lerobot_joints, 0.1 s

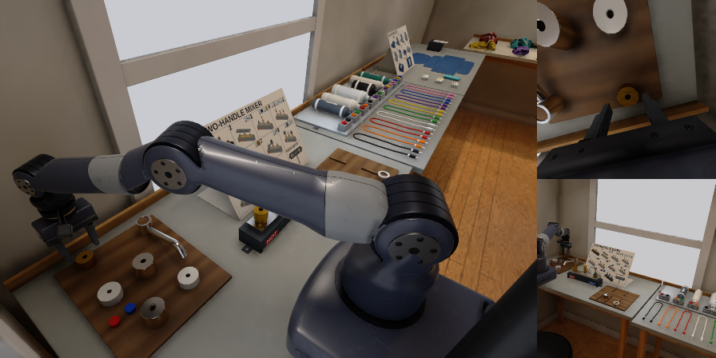R joints -23 87 16 0 78 24, 689 268 64, -1 0 -100, 2 100 0, 55. Torso joints 584. Base. Camera 56 388 655, 45 -65 -61, -81 -59 3
{"j1.pos": -23.0, "j2.pos": 86.8, "j3.pos": 15.5, "j4.pos": 0.1, "j5.pos": 77.9, "j6.pos": 23.9, "grip.pos": 50, "t1.pos": 584.4, "forward.pos": 0.0, "left.pos": 0.0, "turn_left.pos": 0.0}

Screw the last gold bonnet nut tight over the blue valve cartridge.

{"j1.pos": -23.3, "j2.pos": 86.7, "j3.pos": 17.1, "j4.pos": 0.0, "j5.pos": 76.0, "j6.pos": 23.8, "grip.pos": 50, "t1.pos": 584.3, "forward.pos": 0.1, "left.pos": 0.0, "turn_left.pos": 0.0}
